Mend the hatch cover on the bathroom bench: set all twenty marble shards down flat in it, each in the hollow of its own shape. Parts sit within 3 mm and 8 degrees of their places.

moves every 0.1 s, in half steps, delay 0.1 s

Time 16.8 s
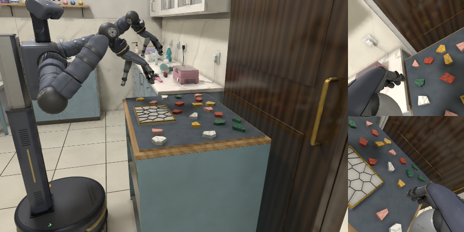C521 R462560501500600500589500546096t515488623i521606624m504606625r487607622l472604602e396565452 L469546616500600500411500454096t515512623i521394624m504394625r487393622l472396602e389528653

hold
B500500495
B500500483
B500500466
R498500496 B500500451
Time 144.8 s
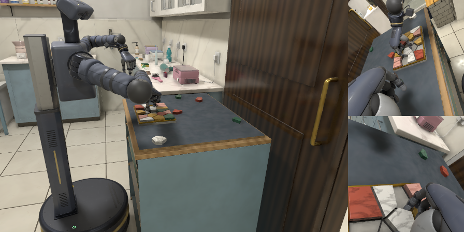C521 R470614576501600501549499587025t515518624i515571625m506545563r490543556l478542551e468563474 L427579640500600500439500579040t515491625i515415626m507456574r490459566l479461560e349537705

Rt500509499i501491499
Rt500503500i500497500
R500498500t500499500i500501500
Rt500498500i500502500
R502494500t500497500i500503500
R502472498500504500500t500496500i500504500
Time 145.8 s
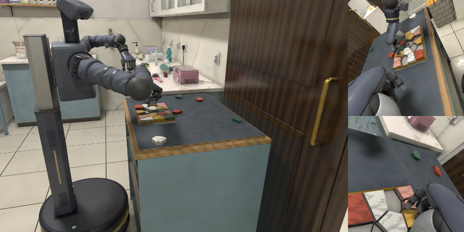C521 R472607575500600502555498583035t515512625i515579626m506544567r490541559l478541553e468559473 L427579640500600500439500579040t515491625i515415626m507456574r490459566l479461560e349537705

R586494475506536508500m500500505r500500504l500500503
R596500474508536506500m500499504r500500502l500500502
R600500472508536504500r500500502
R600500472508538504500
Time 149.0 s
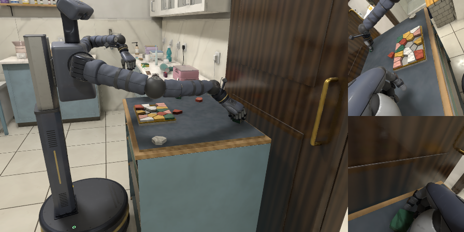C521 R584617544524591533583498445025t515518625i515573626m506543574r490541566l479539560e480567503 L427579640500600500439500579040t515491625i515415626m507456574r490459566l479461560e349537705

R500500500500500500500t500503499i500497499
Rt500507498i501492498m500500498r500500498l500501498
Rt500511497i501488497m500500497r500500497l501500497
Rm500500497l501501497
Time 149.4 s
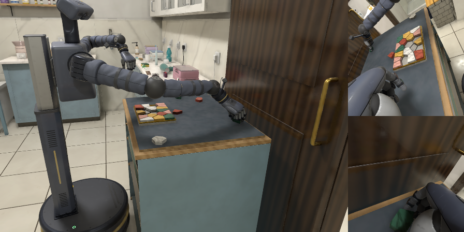C521 R583618544524591533583498444023t515519624i515571625m507543573r490541565l478539559e480567503 L427579640500600500439500579040t515491625i515415626m507456574r490459566l479461560e349537705

R500494500t501512498m500500497r500500497l501501497
R498472500500496500500m500500497r500500497
R496450500500490500500m500500497l500500498
R486444501500478500500m500500497r500500497l500500498
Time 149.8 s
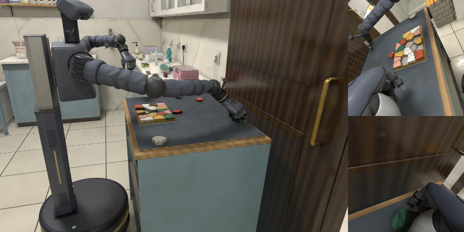C521 R583616544524591533584498445022t515520624i515571625m507543569r490541562l479540556e480566502 L427579640500600500439500579040t515491625i515415626m507456574r490459566l479461560e349537705

R474452502500466500500
R464464504500460500500m500500497r500500497l500501498
R457474507500460500500e483486447
R451486509500460500500
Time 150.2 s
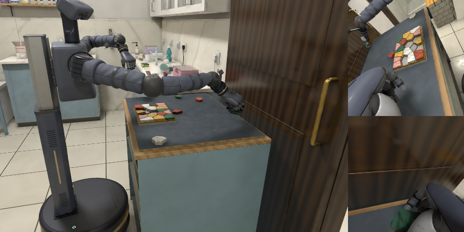C521 R578605545517591537593497464022t515520624i515571625m507543566r490540559l479540553e478563493 L427579640500600500439500579040t515491625i515415626m507456574r490459566l479461560e349537705

R447494509500460500500m500501498r500501498l500501498
R447500509500460502500
R447500511502460502500
R447498511502460500500m500501499r499501499
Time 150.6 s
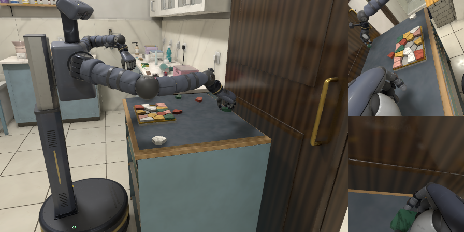C521 R567604547505592540600497493023t515520624i515571625m507544564r490541557l478542551e474562483 L427579640500600500439500579040t515491625i515415626m507456574r490459566l479461560e349537705

R447500509500460500500
R449498509500460500500
R447500511500460502500
R447500511500460502500
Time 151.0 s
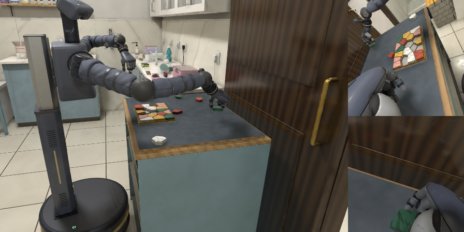C521 R556604549494592540597497522023t515520624i515571625m507545563r490542556l478542551e470563477 L427579640500600500439500579040t515491625i515415626m507456574r490459566l479461560e349537705

R447500511500460500500
R447500511500460500500
R447500511500460500500
R447500513500460500500
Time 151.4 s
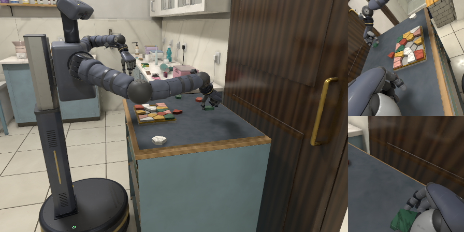C521 R544604552482592536587498549023t515520624i515571625m507545563r490542556l478542551e468564474 L427579640500600500439500579040t515491625i515415626m507456574r490459566l479461560e349537705

R447500513500460502500e498500498
R447500511500460502500e500500500
R447498511500460500500e502502502
R447500511500460500500e502504504
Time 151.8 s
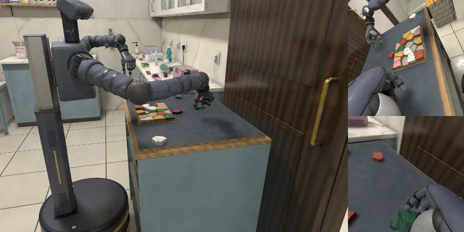C521 R532604554472592529569498572023t515520624i515571625m507545563r490542556l478542551e467564473 L427579640500600500439500579040t515491625i515415626m507456574r490459566l479461560e349537705

R447500513500460502500
R447500513500460502500
R447500513500460500500
R445500513500460500500
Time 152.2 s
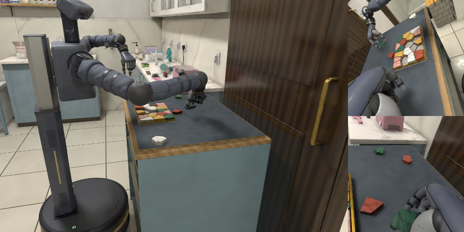C521 R521604556465592520545498589023t515520624i515571625m507545563r490542556l478542551e468565475 L427579640500600500439500579040t515491625i515415626m507456574r490459566l479461560e349537705

R445498513500460500500
R445498513500462502500
R447500513500462502500
R447500513500460500500
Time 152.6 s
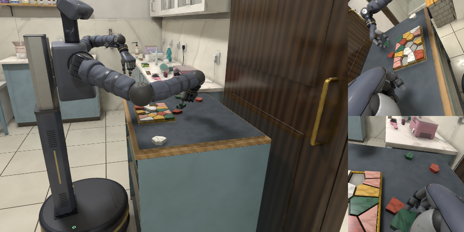C521 R509604559461592509517498598023t515520624i515571625m507545563r490542556l478542551e469567477 L427579640500600500439500579040t515491625i515415626m507456574r490459566l479461560e349537705

R445500513500460500500
R445500513500460500500e511502519
R445500513500460502500e511498519
R445498513500460502500
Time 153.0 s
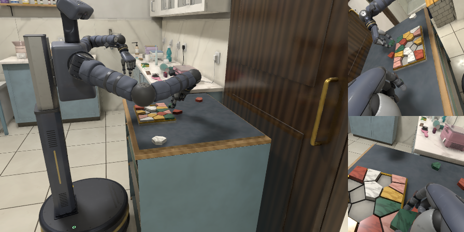C521 R497604561460592497488498599023t515520624i515571625m507545563r490542556l478542551e471568480 L427579640500600500439500579040t515491625i515415626m507456574r490459566l479461560e349537705

R447498513500464500500
R467500508498478500500
R488500501
hold
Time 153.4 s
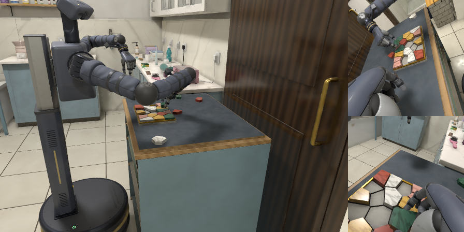C521 R487604563462592487464498593023t515520624i515571625m507545563r490542556l478542551e473568484 L427579640500600500439500579040t515491625i515415626m507456574r490459566l479461560e349537705

hold
R478500507502484500500
R453500511500468500500
R443500515500460500500
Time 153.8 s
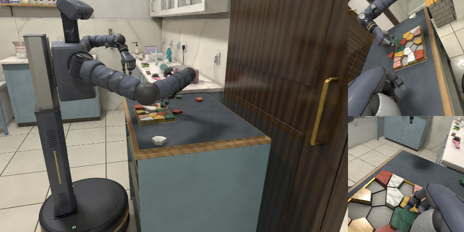C521 R486604563462591486460498592023t515520624i515571625m507545563r490542556l478542551e473569485 L427579640500600500439500579040t515491625i515415626m507456574r490459566l479461560e349537705

R443498513500460500500
R443498513500460500500
R445500511500460500500
R449508511500460500500
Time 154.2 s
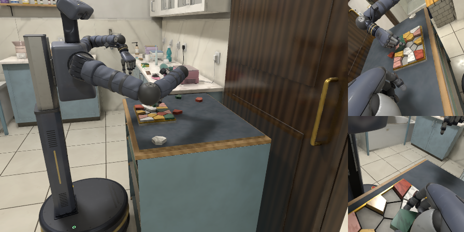C521 R474604566468592475435498576023t515520624i515571625m507545563r490542556l478542551e475570491 L427579640500600500439500579040t515491625i515415626m507456574r490459566l479461560e349537705

R455516511500460502500
R465524508500462502500e510510541
R476528505500466500500e506510532
R488518501500480500500e503506520
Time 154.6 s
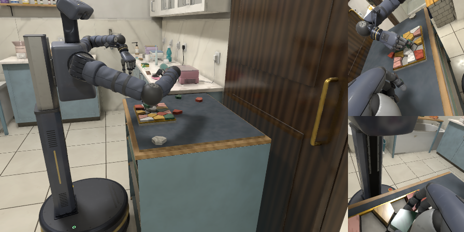C521 R465607568477591467416498554023t515520624i515571625m507545563r490542556l478542551e477573499 L427579640500600500439500579040t515491625i515415626m507456574r490459566l479461560e349537705

hold
R500500500
R500500500500500500500
R500502500
R500510498
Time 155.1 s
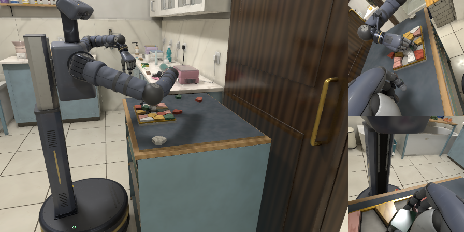C521 R463610568480591465411498546023t515520624i515571625m507545563r490542556l478542551e478574502 L427579640500600500439500579040t515491625i515415626m507456574r490459566l479461560e349537705

R498520496
R498524496
R500522498
R502514500
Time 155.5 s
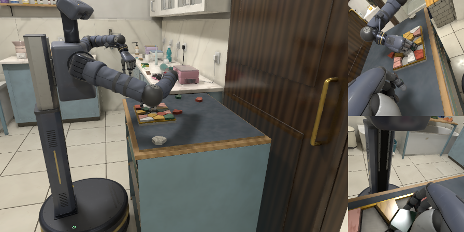C521 R463613568480591465411498546023t515520624i515571625m507545563r490542556l478542551e477575501 L427579640500600500439500579040t515491625i515415626m507456574r490459566l479461560e349537705

hold
Rt500511499i502488498r500501500
hold
Rt500508499i501491499
R498504498t500503499i500497499
Rt500499500i499501500r500499500
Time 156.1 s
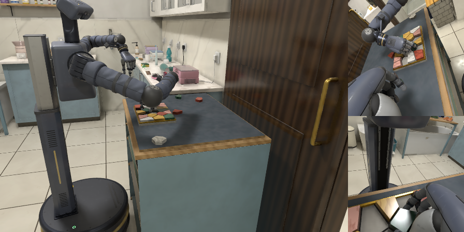C521 R463615568480591465411498546023t516520624i516571625m507545563r490543556l478542551e477576501 L427579640500600500439500579040t515491625i515415626m507456574r490459566l479461560e349537705

Rt500498500i500502500
R500498500t500497500i500503500
R500476498t500495500i500504500
R502452492t500488500i500512500m500499505r500500503l500498504
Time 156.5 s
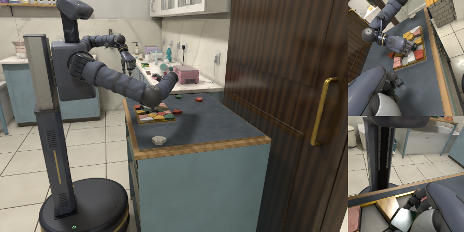C521 R463615568480591465411498546026t516518624i515574625m507545563r490542556l478542551e477576501 L427579640500600500439500579040t515491625i515415626m507456574r490459566l479461560e349537705

R508446472t500490500m500498507r500499504l500499503
R513456453500502500500m500499508r500499507l501498506
R518476431i500503500m500500506
R523490415m500500505r500500504l500500503e480478429
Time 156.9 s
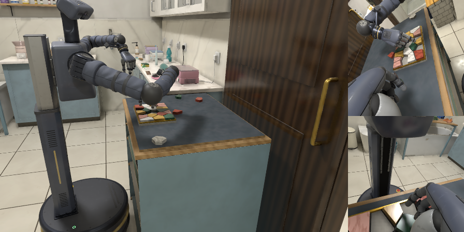C521 R465604561480592465412498547042t515507624i515585625m507543570r490540562l478540556e476571493 L427579640500600500439500579040t515491625i515415626m507456574r490459566l479461560e349537705

R526498403r500500502l500500502e473478422
R526500401498502500500r500500502l500500502e466482424
R526500399e462480426
R528500399500502500500
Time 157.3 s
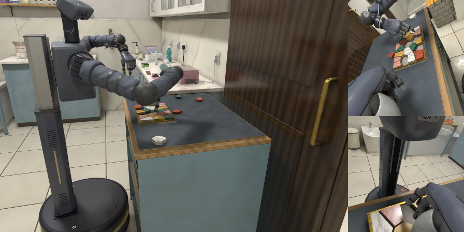C521 R470604543479591465412498547043t516507624i515586625m507543574r490540565l478540558e471568480 L427579640500600500439500579040t515491625i515415626m507456574r490459566l479461560e349537705

R528500399r500500501
R526500399
R526500399498502500500e461474450
R526500399e467458456
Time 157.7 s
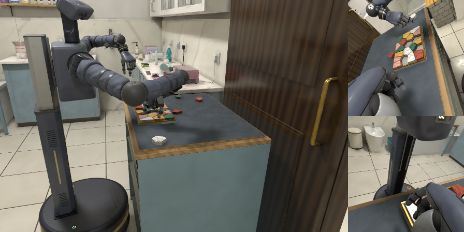C521 R475604521479592466413498548043t516507624i515586625m507543574r490540566l478539559e462563467 L427579640500600500439500579040t515491625i515415626m507456574r490459566l479461560e349537705

R528508399e466456460
R528516401e474466470
R525522409e477474477
R521524423500502500500e481486483
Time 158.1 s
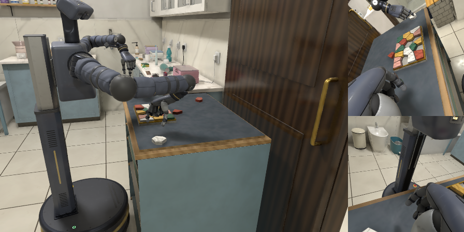C521 R481606500479591466413498549043t516507624i515586625m507543574r490540566l478539559e455555458 L427579640500600500439500579040t515491625i515415626m507456574r490459566l479461560e349537705

R515526443e489492489
R510528459
R507518478498500498500
hold
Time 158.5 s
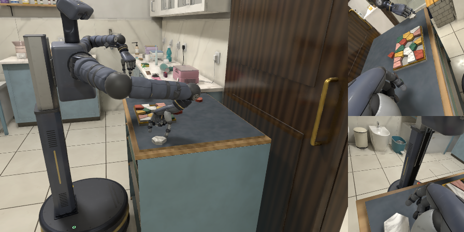C521 R484612485478591466414498550043t516507624i515586625m507543574r490540566l478539559e452553456 L427579640500600500439500579040t515491625i515415626m507456574r490459566l479461560e349537705

hold
hold
hold
R500516502t499505500i500496500
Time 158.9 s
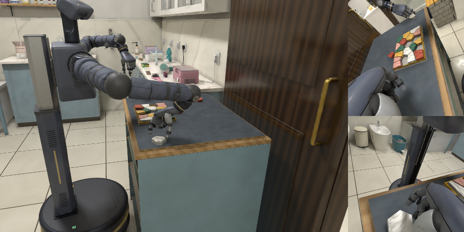C521 R484612485478591466414499550043t516507624i515586625m507543574r490540566l478539559e452553456 L427579640500600500439500579040t515491625i515415626m507456574r490459566l479461560e349537705

R500532502i500495500
R500528502t500505500i500495500
R500516500t500504500i500495500
Rt500504500i500495500
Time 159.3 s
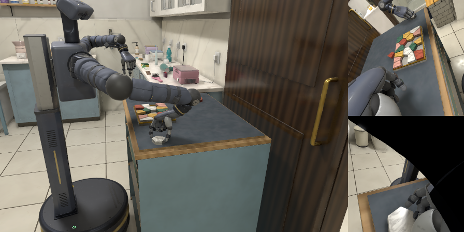C521 R484617486478591465414499550036t515511624i515582625m507543574r490540566l478539559e453554457 L427579640500600500439500579040t515491625i515415626m507456574r490459566l479461560e349537705

Rt500504500i500495500
Rt500499500i500495500
Rt500503500i500496500r500500499
Rt501508500i501493499m500500498r500500498l501500498
Rt501513499i501490499m500500497r500500497
Rm500500497r500500497l501500497
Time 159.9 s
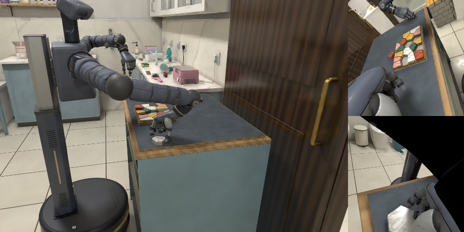C521 R484618486479591465414499550032t515513624i515577626m507543574r490540565l479539559e453554457 L427579640500600500439500579040t515491625i515415626m507456574r490459566l479461560e349537705

R500496500t501513498i501488498m500500497r500500497
R500474504500496500500m500500497r500500497l500500498
R497450510500492500500i501487498m500500497r500500497l500500498
R494444530500482500500m500500497r500500497l500500498e510474507 Le500500500
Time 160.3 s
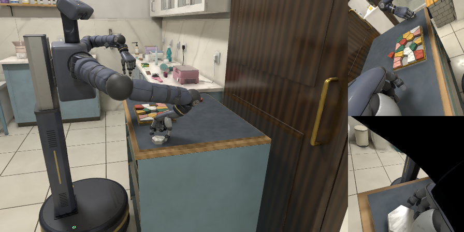C521 R484616486479591465413499549030t515515624i515577626m507543570r490540562l479540556e453554457 L427579640500600500439500579040t515491625i515415626m507456574r490459566l479461560e349537705

R489452551500472502500e525464520 Le500500500
R487464575500466500500t500513499m500500497r500501497l500501498e534470532
R483476591500466500500e544484543
R480488601500466500500m500500497l500501498e551492553
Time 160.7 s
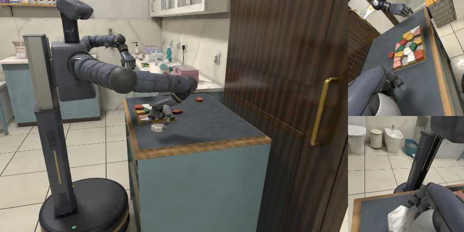C521 R483605498487591462405499530031t515514624i515576625m507543566r490541558l479540553e459548462 L427579640500600500439500579040t515491625i515415626m507456574r490459566l479461560e349537705

R480496605500466502500e556496565
R480500607500466502500m500501498r500501499l500501499e558492576
R480500607500466500500e557478588
R480498607500468500500e552460597
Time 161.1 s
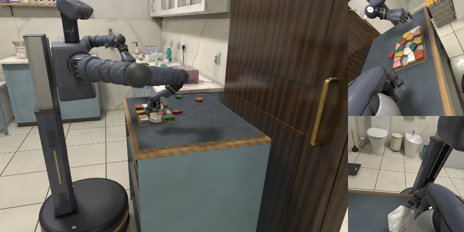C521 R479604517495591459400498508031t514514625i515576625m507544564r490541557l478541552e469547473 L427579640500600500439500579040t515491625i515415626m507456574r490459566l479461560e349537705

R480498607502468500500r499501499e548464609
R480500607502466500500e539478611
R480502603502466500500e531478616
R482508593500466500500e522482609
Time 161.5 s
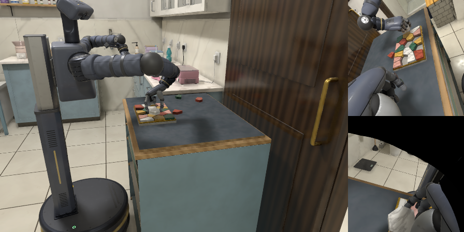C521 R476604540506591459402498483031t514514625i515576625m507544563r490542556l478542551e479540496 L427579640500600500439500579040t515491625i515415626m507456574r490459566l479461560e349537705

R485514581500468500500e514494601
R486524561502468500500
R490526541502470500500
R495518520500482500500
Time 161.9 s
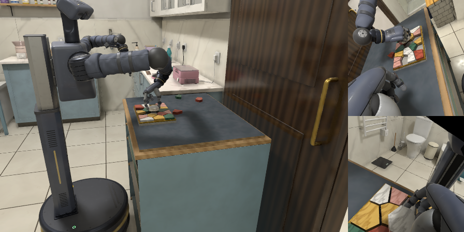C521 R473607558515591462409498459031t514514625i515576625m507544563r490542556l478542551e483539517 L427579640500600500439500579040t515491625i515415626m507456574r490459566l479461560e349537705

R500506506500494500500
hold
hold
R496506496509500488500
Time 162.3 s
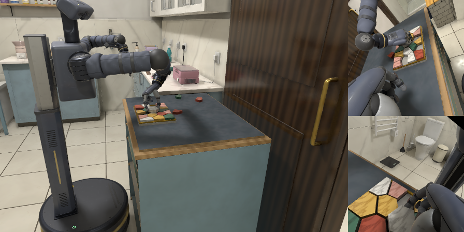C521 R473610561518591463412498452031t514514625i515576625m507544563r490542556l478542551e483540521 L427579640500600500439500579040t515491625i515415626m507456574r490459566l479461560e349537705

R494514494513502479500
R494516494516502475500
R494514496513502477500
R496508500509500487500
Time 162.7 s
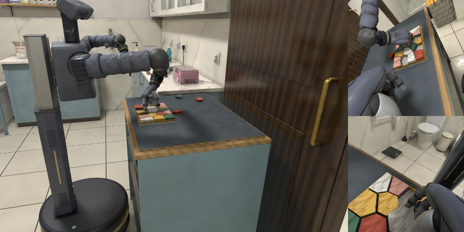C521 R472612560529591470413513453031t514514625i515576625m507544563r490542556l478542551e483539517 L427579640500600500439500579040t515491625i515415626m507456574r490459566l479461560e349537705

hold
hold
hold
R500504498t500506499i501494499e500496500
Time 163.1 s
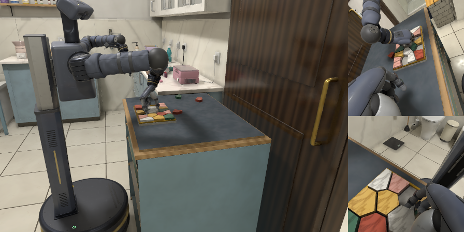C521 R472613560535590473414520454031t515514625i515576625m507544563r490542556l478542551e483539516 L427579640500600500439500579040t515491625i515415626m507456574r490459566l479461560e349537705

Rt500499500i500499500e500498500
Rt500498500i500502500
R502498498500500502500t500497500i500503500
R508474500507500510500t500496500i500504500
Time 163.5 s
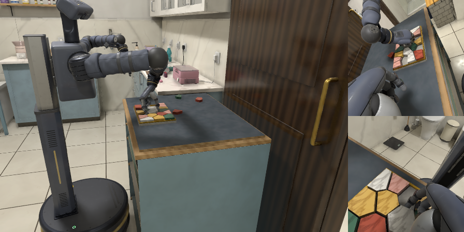C521 R472613560535590474414520454034t516512625i515578626m507544563r490542556l478542551e483538516 L427579640500600500439500579040t515491625i515415626m507456574r490459566l479461560e349537705

R514452503515502521500t500494500i500507500m500499503r500499502l500499501
R534452508519508525500t499497500m500500506r501497503l500498504
R559470518520516527500m500499508r500498506l500499503e497502478
R584494529521520525500m500500506r500499504l501499505e502516500
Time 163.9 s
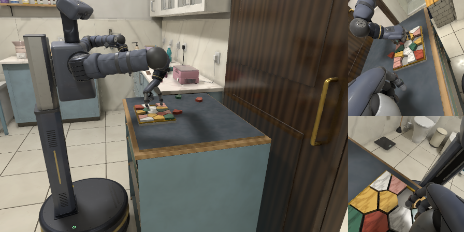C521 R476605562521596483410512459041t515508625i515585626m507544567r490540558l478540553e482537510 L426579640500600500439500579040t515491625i515415626m507456574r490459566l479461560e349537705

R602512536521520523500m500500505r500500503l501499504e507530522
R602522536521520521500r500500502l501499504e508538535
R588522531519526515500m500500502r500500502e506534534
R551516519514552507500m500500501r500500502l500500502e502526498
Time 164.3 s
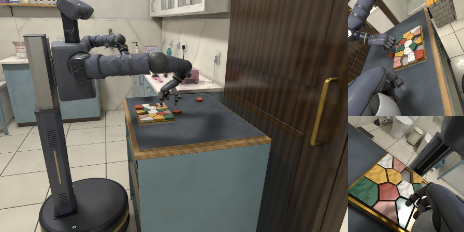C521 R498608570501600498402500478042t515508625i515585626m507544573r490540563l479539558e483544515 L427579640500600500439500579040t515491625i515415626m507456574r490459566l479461560e349537705

R518506507504582500500r500500502e495510452
R502500498500598498500r500500502e489502419
R500502500500594500500
R516512507502568502500
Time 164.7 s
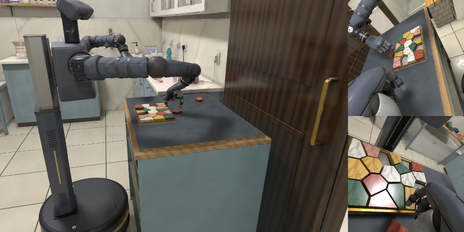C521 R501609571500600500406500533041t515508625i515585626m507544574r490540565l478539560e482546506 L427579640500600500439500579040t515491625i515415626m507456574r490459566l479461560e349537705

R527524512502538504500
R521520509
R508508504502504500500
hold
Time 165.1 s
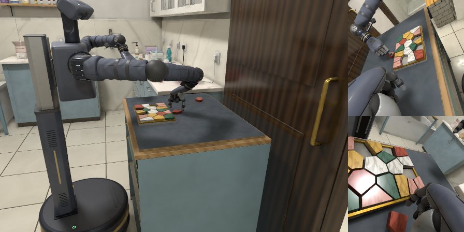C521 R505612573498600501417498555041t515508625i515585625m507544574r490540566l478539560e482549502 L427579640500600500439500579040t515491625i515415626m507456574r490459566l479461560e349537705

hold
R500500500
hold
R500508502t500504500i500495500e502496506
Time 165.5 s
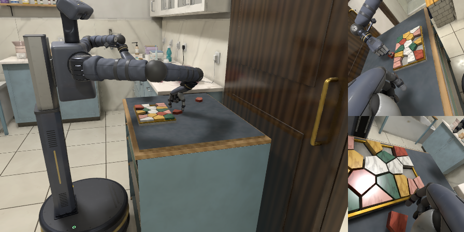C521 R505612573498600501417498556041t515508625i515585625m507544574r490540566l478539560e481549501 L427579640500600500439500579040t515491625i515415626m507456574r490459566l479461560e349537705

R500524500500498500500
R500528498
R500522498t500503500i500495500
R500508500t500503500i500495500
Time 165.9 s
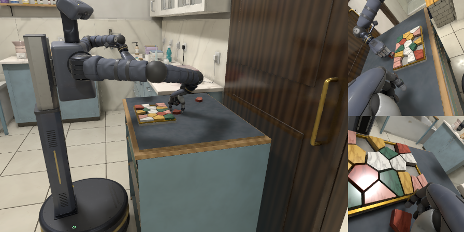C521 R505617573498600501416498555036t515511625i515581626m507544574r490540566l478539560e482550502 L427579640500600500439500579040t515491625i515415626m507456574r490459566l479461560e349537705

Rt500503500i500495500
Rt500504500i500494500
Rt500504500i500494500
Rt500504500i500494500
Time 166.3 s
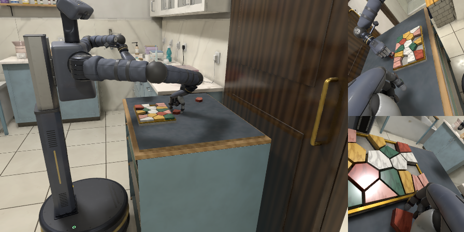C521 R505617573498600501416498555028t515515625i515574626m507544574r490540566l478539560e482551502 L427579640500600500439500579040t515491625i515415626m507456574r490459566l479461560e349537705

Rt500505500i500494500
Rt500505500i500494500
R500500500t500501500i500499500
Rt501504499i501495499
Rt501509498i502491497m500500497r500501498l501500497
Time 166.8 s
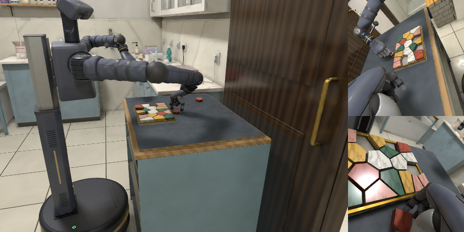C521 R505617573498600501416498555023t515518625i515569626m507544574r490540566l478539560e482551502 L427579640500600500439500579040t515491625i515415626m507456574r490459566l479461560e349537705

Rt501511498i502489497r500500497
Rt501512498i501489497m500500497
R498486500500498500500m500500497r500500497l501500497
R496460500500496500500i501489498m500500497r500500497
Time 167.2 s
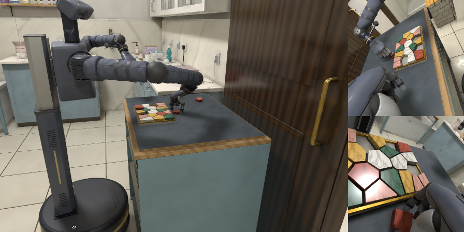C521 R505617573498600501416498555021t515519624i516568625m507544571r490540563l479539557e482551502 L427579640500600500439500579040t515491625i515415626m507456574r490459566l479461560e349537705

R484444499500490500500m500500497
R462448498500482500500m500500497r500500497l500500498e497468490
R436460498500478500500t501512498i501488497m500500497l500500498
R418470497500476500500m500500497r500501497l500500498
